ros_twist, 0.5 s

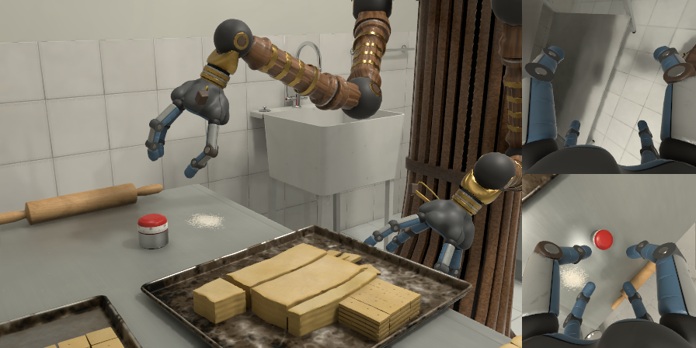R 889 -19 1023, 47 -12 -87, 15 -96 22, 92, tips 0 -56 179, 55 1 178, 0 55 179, -55 0 178. L 475 276 766, 52 -34 -79, -51 -86 4, 195, tips 0 110 179, 110 0 179, 0 -110 179, -110 0 179. Camera 1339 968 1292, -54 -80 -27, -82 57 -2

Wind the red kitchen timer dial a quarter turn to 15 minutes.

finished: true
